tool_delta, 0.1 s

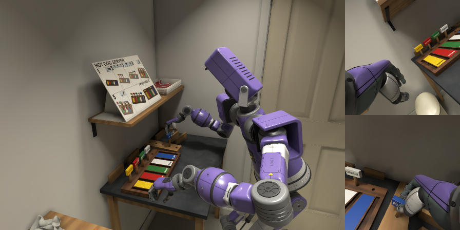R -34 672 1433, -16 94 -30, -90 -2 43, 9, tips 16 33 125, 21 58 126, 4 57 124, -13 55 122. L -63 650 758, -23 97 11, 88 26 -39, 25, tips 15 -27 124, 21 -67 125, 4 -67 126, -13 -67 122. Base. Camera 792, -1 34 94, 100 2 0

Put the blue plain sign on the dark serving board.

R507502487500500500491t500518494i500489496m500498499r501497499 L500500500500500500501t500500500i500501500m500500500 B500500500
